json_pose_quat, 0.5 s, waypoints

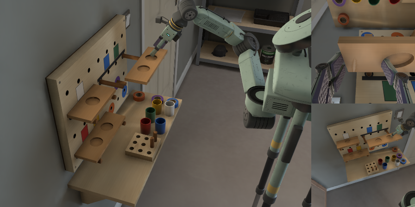R 724 -139 390, 55 0 -84, 0 100 0, 67. Base. Camera 311 1156 1100, 24 -76 -60, -95 -31 2
{"arm": {"position": [0.724, -0.139, 0.390], "rotation": [0.285, 0.001, 0.958, -0.002], "gripper": 0.067}, "base": [0.000, 0.000, 0.000]}

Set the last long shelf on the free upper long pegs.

{"arm": {"position": [0.818, -0.110, 0.390], "rotation": [0.291, 0.003, 0.957, 0.002], "gripper": 0.052}}
